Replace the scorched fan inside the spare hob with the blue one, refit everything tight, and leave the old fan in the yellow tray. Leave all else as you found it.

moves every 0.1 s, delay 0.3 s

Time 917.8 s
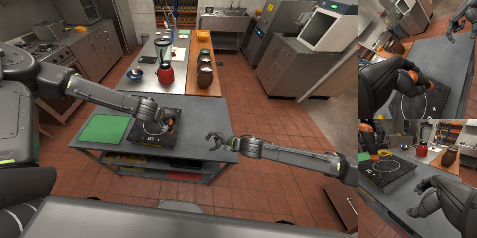C552 R539638319448585495491500600044t513511605i520568605m506568605r492534555l482533550e621571259 L490617333498600499431498427025t513481604i520444605m505442605r491464547l482465543e412534307 E506552

L499502503501532499500
L499502503501530498500
L499503501501530498500
L498502499500534499500
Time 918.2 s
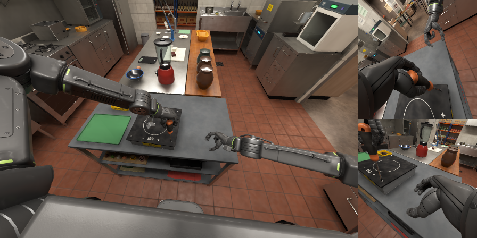C552 R539638319448585495491500600044t513511605i520568605m506568605r492534555l482533550e621571259 L490617333498600499407498464025t513481604i520444605m505442605r491464547l482465543e411529306 E506552

L498502498500543499500
L499502498499550499500
L500502498499552499500e518532513
L500502498499546498500
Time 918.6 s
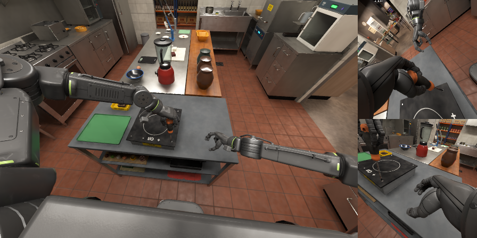C552 R539638319448585495491500600044t513511605i520568605m506568605r492534555l482533550e621571259 L490617334499600501400499498025t513481604i520444605m505442605r491464547l482465543e408539306 E506551

L500502498499531499500
hold
hold
hold
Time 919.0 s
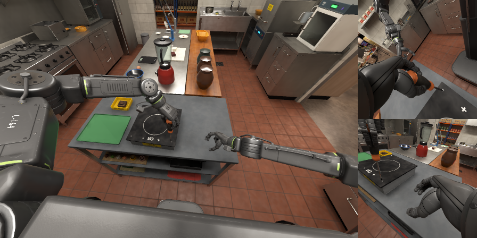C552 R539638318448585495491500600044t513511605i520568605m506568605r492534555l482533550e621571259 L490617333500600501413499548025t513481604i520444605m505442605r491464547l482465543e411549309 E506552

hold
hold
L499498499500499500500
L499495499500495500500
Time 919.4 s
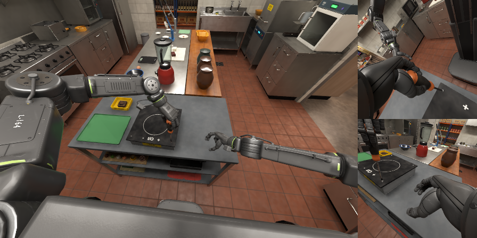C552 R539638318448585495491500600044t513511605i520568605m506568605r492534555l482533550e621571259 L490617333500600500417500556025t513481604i520444606m505442605r491464547l482465543e413550310 E506552

L499493499500486499500
L499493499500474500500t502481495i499510497m499510497e485487491
L499494499500457500500e480478487
L499496498501444500500e483465486
L500496498501444499500e493457489
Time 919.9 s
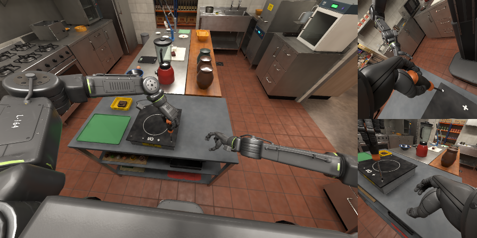C552 R539638318448585495491500600044t513511605i520568605m506568605r492534555l482533550e621571258 L490616333500600500414500552025t513481604i520443606m505442605r491464547l482465543e412550309 E506552

L501496498500451498500e505451493
L501496498500458498500e512455496
L501497497499461498500e504480497
L501497496499454499500e488519497
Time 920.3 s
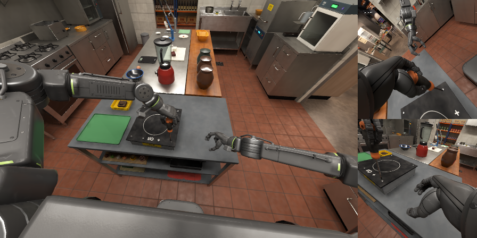C552 R539638318448585495491500600044t513511605i520568605m506568605r492534555l482533550e621570258 L490615334498600501400498501025t513481604i521444605m504442606r491464547l482465543e407540305 E506551

L501497498500444499500e487540501
L499495502502434499500
L500493505503428498500e519526516
L501493504503426498500e539508523
